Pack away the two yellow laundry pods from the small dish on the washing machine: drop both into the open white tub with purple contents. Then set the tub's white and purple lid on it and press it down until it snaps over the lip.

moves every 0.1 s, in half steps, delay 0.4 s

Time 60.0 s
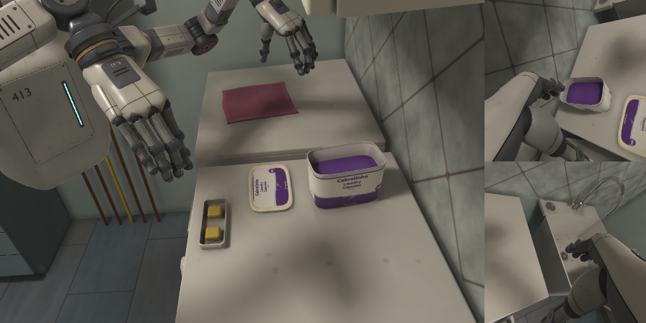C538 R459582361499600500570501428096t515488623i521606624m504606625r487607622l472604602e387549341 L510597457500600499430500572096t515512623i521394624m504394625r487393622l472396602e459593508

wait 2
Li501500500r500511501l500502501
Li502500500m501500500r500542494l502524507
Lm502500500r502564467l506554496
Li502500500r503552448l507562468
Lr502525456l504538454
Ll502512462
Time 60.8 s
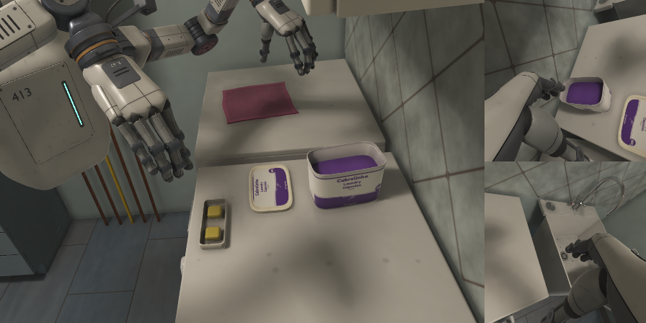C538 R459582361499600500570501428096t515488623i521606624m504606625r487607622l472604602e387549341 L510597457500600499430500572096t515512623i522394624m504394625r487400622l472397603e459593508

Lr500500495l500500484
Lt500499500i500501500m500501500r500499495l501500494
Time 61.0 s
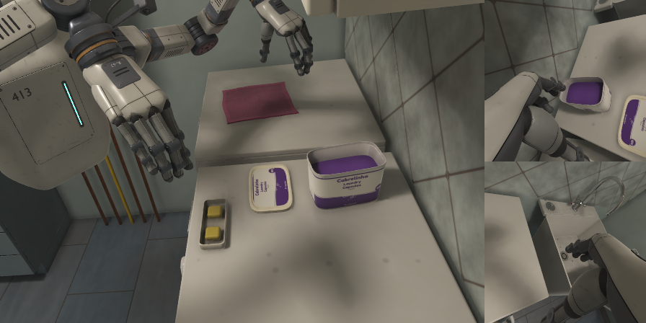C538 R459582361499600500570501428096t515488623i521606624m504606625r487607622l472604602e387549341 L510597457500600499430500572096t515512623i523395624m505394625r488436614l474422609e459593508

L489508490500502500500t500488501i500515501m500512500
L472522479500504500500
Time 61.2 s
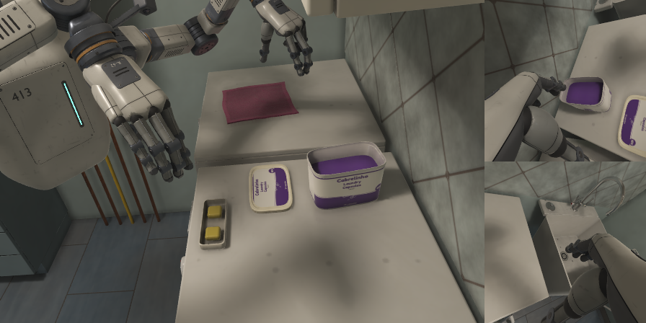C538 R459582361499600500570501428096t515488623i521606624m504606625r487607622l472604602e387549341 L510597457500600499430500572096t515512623i524395624m506394625r490461575l478462577e459593508

L453536465500512500500t500486501i500513500m500512500
L440548454500522500500t500487500i500511500m500512500
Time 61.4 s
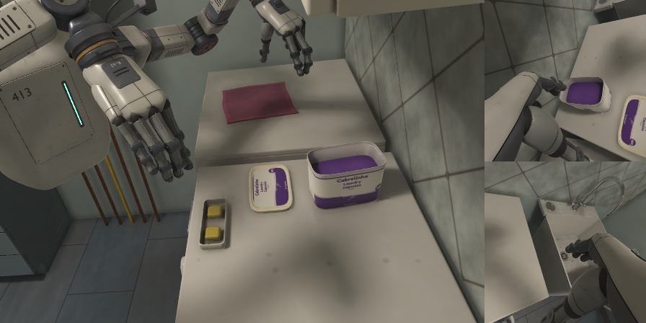C538 R459582361499600500570501428096t515488623i521606624m504606625r487607622l472604602e387549341 L510597457500600499430500572096t515512623i524395624m506394625r490461570l479461562e459593508

L432556446501530502500t500487500i500512500m500512500
L432554446501532502500t500487500i500511500m500512500
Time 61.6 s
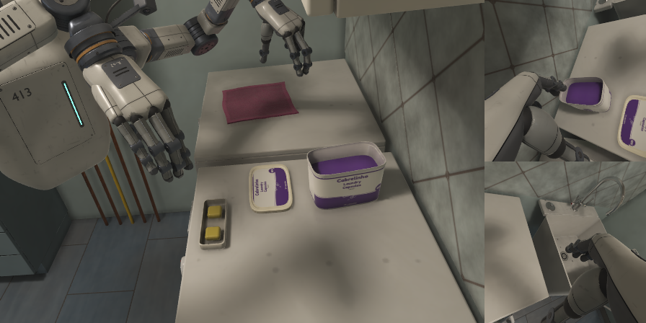C538 R459582361499600500570501428096t515488623i521606624m504606625r487607622l472604602e387549341 L508598456500600499431500572089t515506624i524404626m506400625r490460567l479461559e458595508

L432554446500532500500t500495500i500505500m500507500
L430556446498532501500t500497500i500503500m500505500e479516506
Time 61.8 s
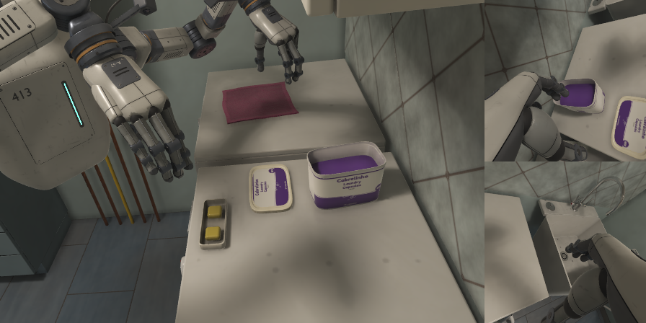C538 R459582361499600500570501428096t515488623i521606624m504606625r487607622l472604602e387549341 L502602451500600500435500576074t515498624i524411625m506407625r490460567l479461559e455598509

L430558446498532501500t500498500m500504500
L433560450501532502500t500496500i500503500r500500499
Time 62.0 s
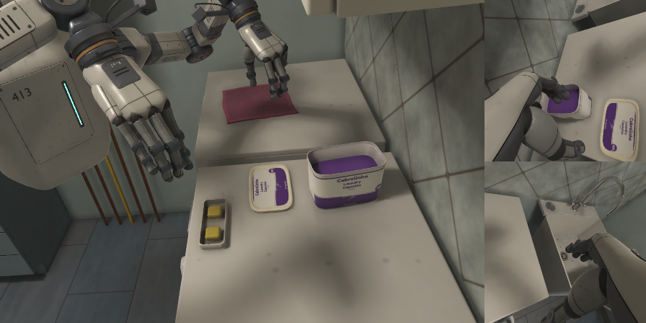C538 R459582361499600500570501428096t515488623i521606624m504606625r487607622l472604602e387549341 L497607447500600500442500581061t515492624i524417625m506414625r490460567l479461559e454600509

L438566452501532502500t501481497i499510499m500509498r500500497l500499498
L443572455500532500500t500493499i500504499m500504499r500500499l500499500
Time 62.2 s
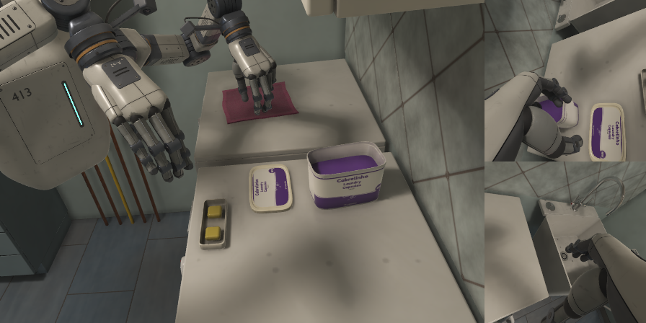C538 R459582361499600500570501428096t515488623i521606624m504606625r487607622l472604602e387549341 L489613441500600500452500588049t515485624i524422625m506420625r490460567l479461559e452602509

L450580460498530501500t500503500i500498500m501499500l500500501
L458586466498530501500r500500501
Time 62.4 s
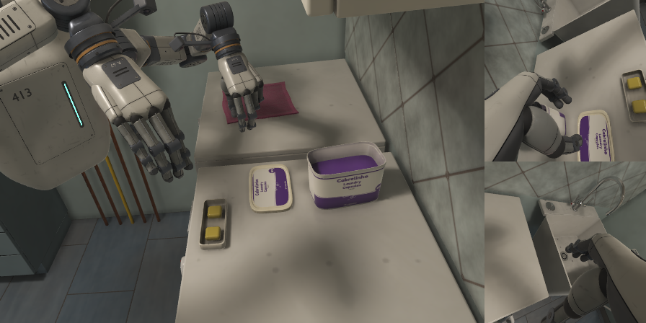C538 R459582361499600500570501428096t515488623i521606624m504606625r487607622l472604602e387549341 L481619435500600500463500593048t515485624i524423625m506422625r490460567l479461559e450604510

L471584477500526500500
L482580486500520500500
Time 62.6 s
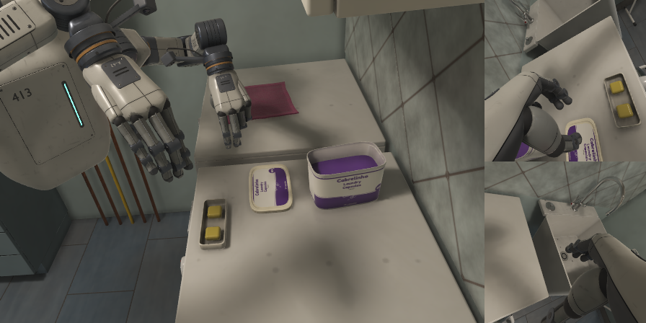C538 R459582361499600500570501428096t515488623i521606624m504606625r487607622l472604602e387549341 L474626430500600501475499597039t515480624i524426625m506425625r490460566l479461559e450604510

L490566494500512500500i500499500
L496550499
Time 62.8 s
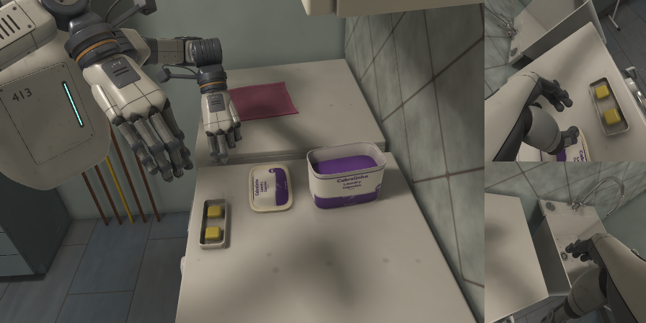C538 R459582361499600500570501428096t515488623i521606624m504606625r487607622l472604602e387549341 L468635425500600500486500599033t515476623i524428625m506427624r490460565l479460559e449604510

L500530500499500498500e498500501
hold
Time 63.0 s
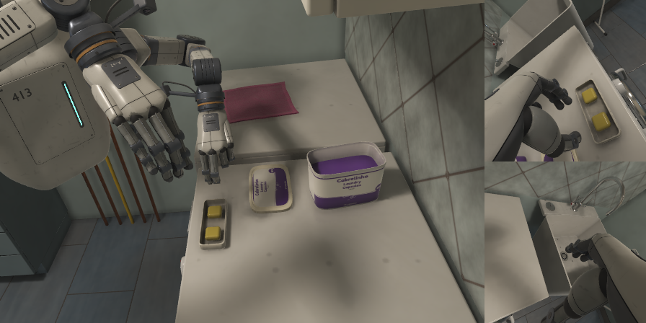C538 R459582361499600500570501428096t515488623i521606624m504606625r487607622l472604602e387549341 L465644422500600500497500600042t515482624i524425625m507424625r490460566l479461560e450603510

L500502500
hold
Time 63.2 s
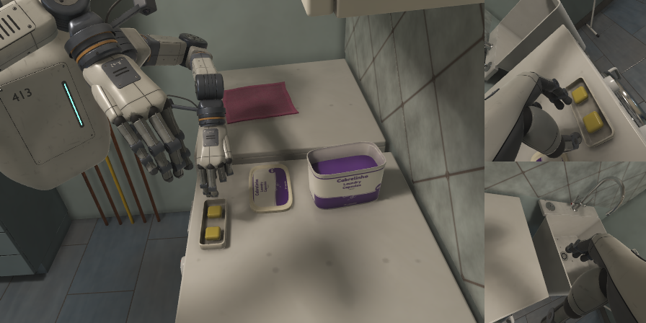C538 R459582361499600500570501428096t515488623i521606624m504606625r487607622l472604602e387549341 L463651421499600500502500600043t515483624i524424625m507424625r490460566l479461560e451604509

hold
L497510497
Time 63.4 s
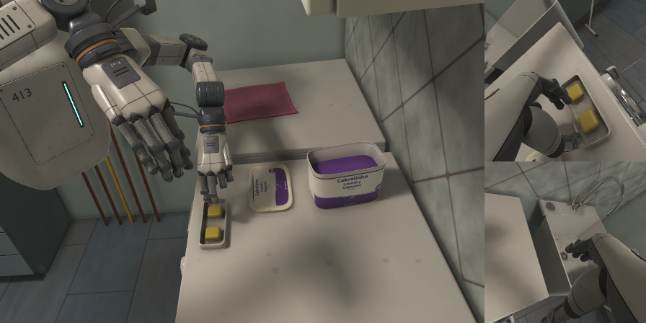C538 R459582361499600500570501428096t515488623i521606624m504606625r487607622l472604602e387549341 L463655421500600500502500600044t515483624i524424625m507424625r490460566l479461560e450604509

L492526492
L489538490500498500500
L490544492
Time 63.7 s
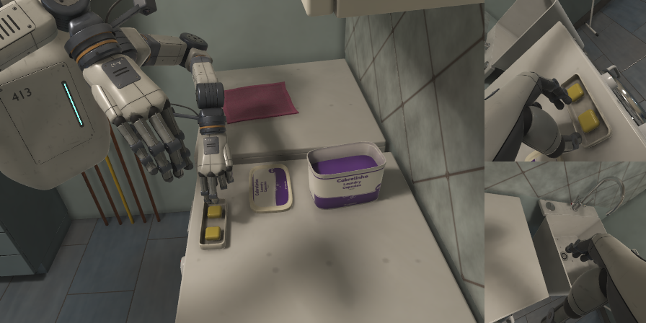C538 R459582361499600500570501428096t515488623i521606624m504606625r487607622l472604602e387549341 L463655421500600500502500600044t515483624i524424625m507424625r490460566l479461560e450604509

L493542496
L498538499
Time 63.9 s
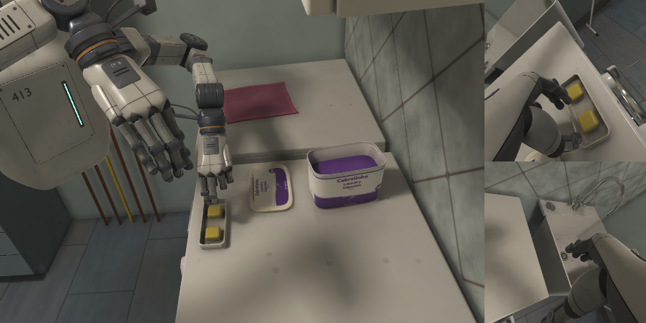C538 R459582361499600500570501428096t515488623i521606624m504606625r487607622l472604602e387549341 L463657420500600500502500600044t515483624i524424625m507424625r490460566l479461560e451605509

L500530500
L500522500
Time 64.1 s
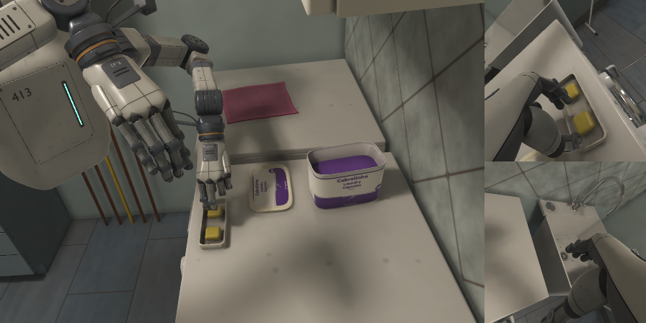C538 R459582361499600500570501428096t515488623i521606624m504606625r487607622l472604602e387549341 L462660420500600500501500600044t515483624i524424625m507424625r490460566l479461560e451606508

L500512500
L500504500
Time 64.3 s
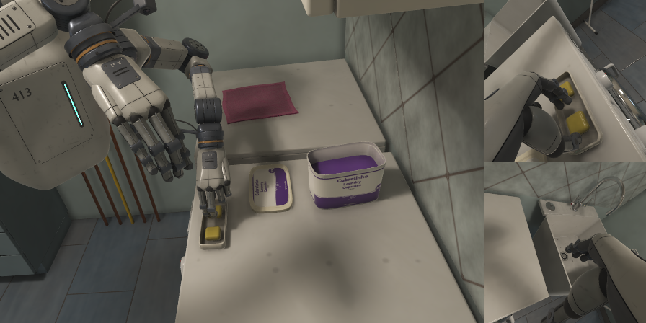C538 R459582361499600500570501428096t515488623i521606624m504606625r487607622l472604602e387549341 L461665419500600500501500600044t515483624i524424625m507424625r490460566l479461560e450608508

hold
hold
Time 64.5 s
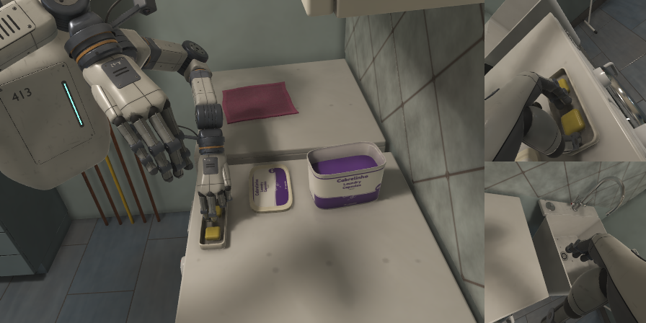C538 R459582361499600500570501428096t515488623i521606624m504606625r487607622l472604602e387549341 L461668419500600500501500600044t515483624i524424625m507424625r490460566l479461560e449609507

Lt500495500i500507500m500507500
Li500510500m500510500
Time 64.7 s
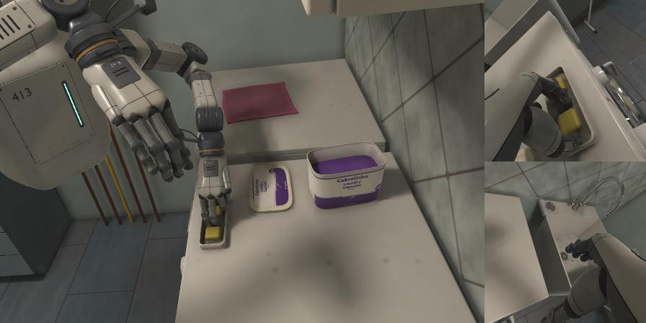C538 R459582361499600500570501428096t515488623i521606624m504606625r487607622l472604602e387549341 L461670419500600500501500600044t515483624i524424625m507424625r490460566l479461560e449610507

Li500505500m500505500
Lt500496500i500505500m500504500
Li500501500m499500500l500500499
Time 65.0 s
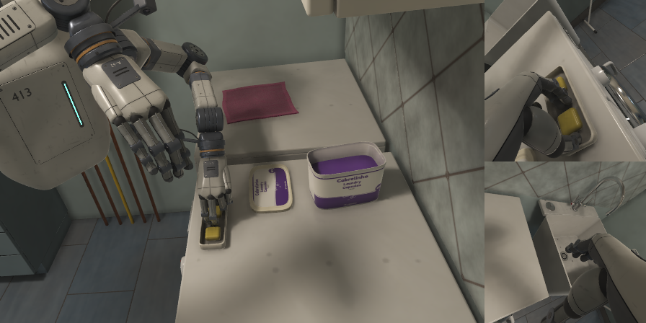C538 R459582361499600500570501428096t515488623i521606624m504606625r487607622l472604602e387549341 L461670419500600500501500600044t515483624i524424625m507424625r490460566l479461560e449610507

Lt500495499i500502499m499502499r500500497l500500497
L500496500l501500497
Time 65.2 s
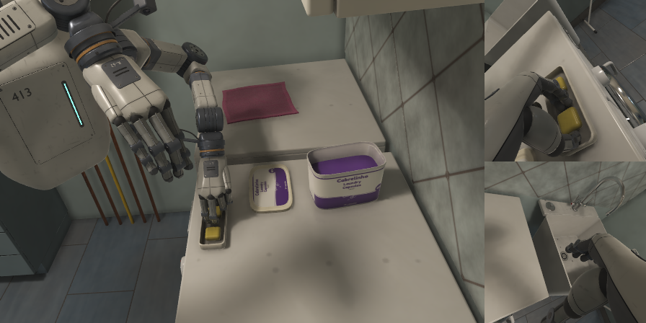C538 R459582361499600500570501428096t515488623i521606624m504606625r487607622l472604602e387549341 L461670419500600500501500600035t515480624i524429625m507429625r490460566l479461560e449610507

L500478500t500493499i499504499m500504499r500500497
L502456499500498500500t500494499r500500497l501499498
L508430500500494500500l500499498
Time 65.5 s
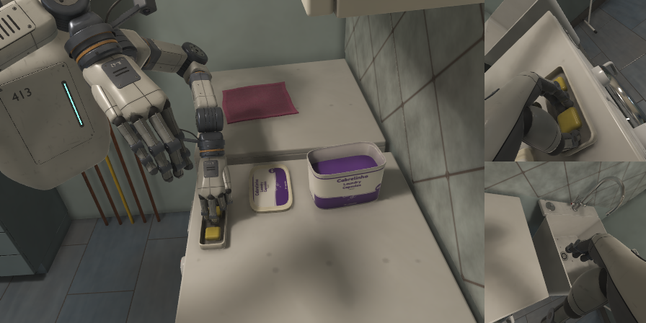C538 R459582361499600500570501428096t515488623i521606624m504606625r487607622l472604602e387549341 L461670419500600500501500600033t515479624i524431626m507431625r490460566l479461560e449610507

L516414500500488500500r500499498
L530408502500480500500
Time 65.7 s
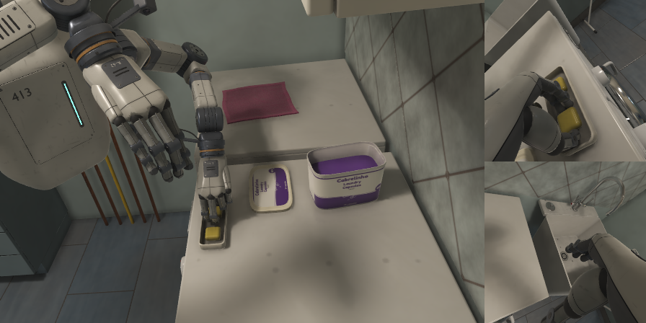C538 R459582361499600500570501428096t515488623i521606624m504606625r487607622l472604602e387549341 L461669419500600500501500600032t515478624i524431625m506431625r490460564l478461557e449610507

L545412505500472500500r500499498l500499499
L564424508500470500500
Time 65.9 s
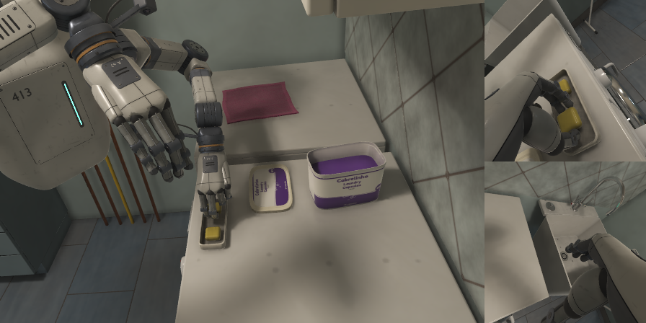C538 R459582361499600500570501428096t515488623i521606624m504606625r487607622l472604602e387549341 L461665419500600500500500600031t515478624i523432625m506432625r490460562l479461556e450608508

L579440510500470500500
L590460513500468500500
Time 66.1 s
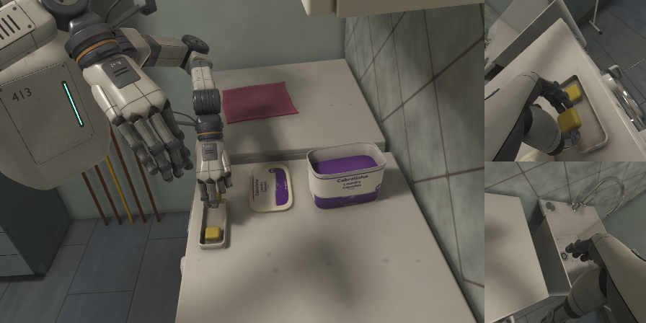C538 R459582361499600500570501428096t515488623i521606624m504606625r487607622l472604602e387549341 L463655419500600500496500600030t515477624i523432625m506432625r490460561l479460555e451604509

L599474515500468500500
L604486516502468499500
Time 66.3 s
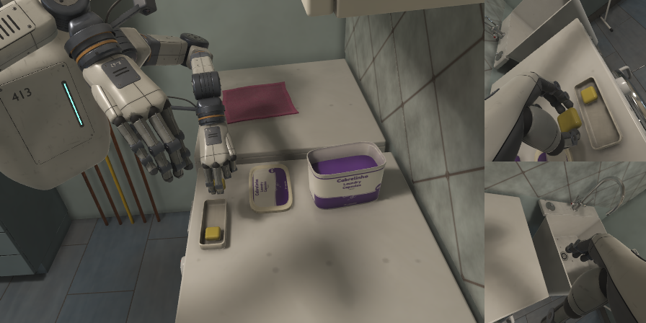C538 R459582361499600500570501428096t515488623i521606624m504606625r487607622l472604602e387549341 L467646420500600500486500599030t515477624i523432625m506432625r490459560l478460555e452603509

L606494515501468498500
L604500516499468498500
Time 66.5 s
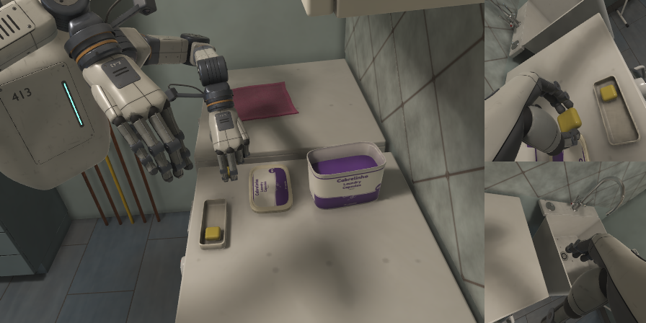C538 R459582361499600500570501428096t515488623i521606624m504606625r487607622l472604602e387549341 L476639421500600500475500597030t515477624i523432625m506433625r490459559l478459554e454602508

L602500516499470498500
L601500515501470498500
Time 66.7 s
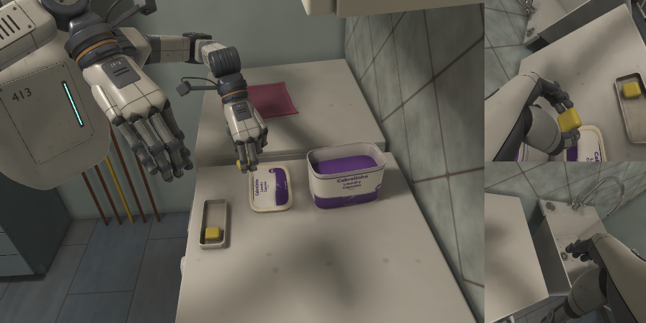C538 R459582361499600500570501428096t515488623i521606624m504606625r487607622l472604602e387549341 L486636422499600500464500593029t515477624i523432625m506433625r490459559l478459554e456601507

L599502515501470498500
L597508516499470498500
